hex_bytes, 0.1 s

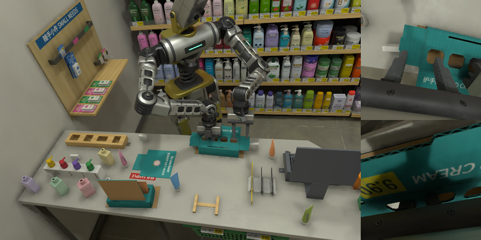R -6 1010 862, -5 96 -26, 97 -2 -24, 13. L 136 931 844, -4 98 -20, -97 1 25, 46. Base. Camera 1027, -10 68 72, 99 15 0

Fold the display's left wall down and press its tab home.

800800800800800800EA2800800800800800800943800800800
